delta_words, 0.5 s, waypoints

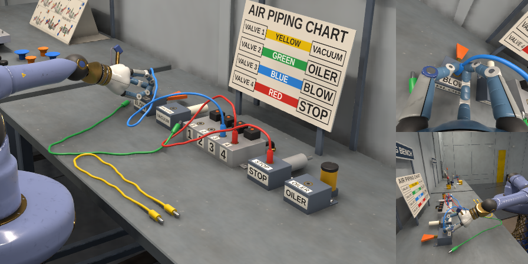R -142 637 1802, 75 41 53, 57 3 -82, 8, tips 0 -14 146, 11 6 144, 2 9 141. Base. Camera 714, 1 40 92, 100 -1 0

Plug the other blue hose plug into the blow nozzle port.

R right 1 down 15 away 2 tipnear 1 open 25t500533477i466480468m523477472 B500500500
